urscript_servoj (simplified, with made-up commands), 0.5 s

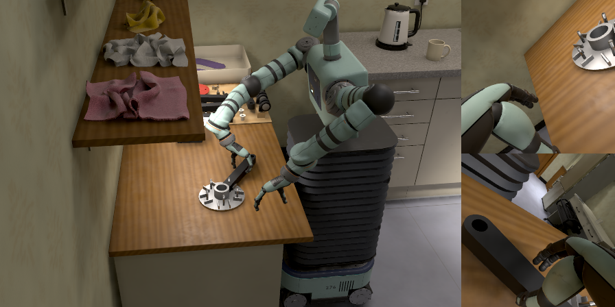R joints 82 -1 -65 46 134 -99 -59, 418 156 41, -1 1 -100, -83 55 1, 44, tips 12 11 104, 18 68 105, 3 67 105. L joints 36 124 -68 130 -152 23 -100, 359 471 105, 0 0 -100, -99 -17 0, 81, tips 13 10 103, 18 -89 104, 3 -89 105. Torso joints 213. Base. Camera 627 1745 1123, -9 -84 -54, -99 11 0
right: servoj([1.4393, -0.0216, -1.1298, 0.8047, 2.3330, -1.7291, -1.0368])
right: rq_move(115)
right: set_thumb([0.012, 0.011, 0.104])
right: set_index([0.018, 0.068, 0.105])
right: set_middle([0.003, 0.067, 0.105])
left: servoj([0.6300, 2.1709, -1.1806, 2.2667, -2.6475, 0.3939, -1.7477])
left: rq_move(0)
left: set_thumb([0.013, 0.010, 0.103])
left: set_index([0.018, -0.089, 0.104])
left: set_middle([0.003, -0.089, 0.105])
set_torso([0.213])
set_base([0.000, 0.000, 0.0000])

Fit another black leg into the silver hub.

right: servoj([1.4816, 0.0319, -1.1079, 0.9005, 2.3804, -1.7680, -0.9442])
right: rq_move(128)
right: set_thumb([0.012, 0.012, 0.104])
right: set_index([0.018, 0.066, 0.105])
set_base([0.000, 0.000, -0.0002])
